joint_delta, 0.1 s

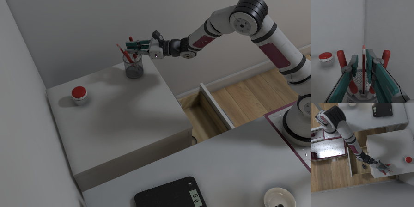R joints 46 39 -12 106 153 54 22, 851 -555 886, 82 -56 -11, -57 -82 1, 17. Torso joints 196. Camera 1142 553 1902, -20 -60 -77, -91 40 -7

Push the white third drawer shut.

R502485498521496507499500
